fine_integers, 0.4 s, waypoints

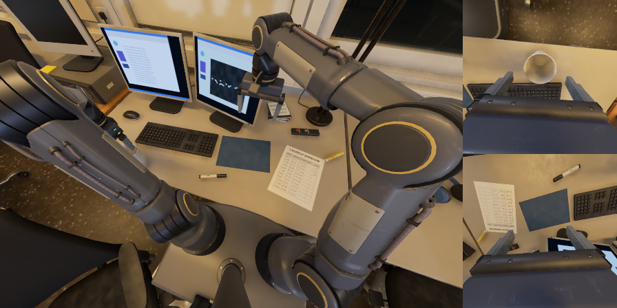R 441 67 344, 0 0 -100, 0 100 0, 110. L 246 593 185, 0 0 -100, 0 100 0, 110. Camera 37 24 716, 50 17 -85, 32 -95 0
44088,6731,34391,-8,-31395,32,11000,24582,59253,18500,-30,-31403,38,11000

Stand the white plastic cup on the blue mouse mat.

44049,6759,34355,-6,-31405,16,11000,24695,59266,10439,48,-31445,-31,11000
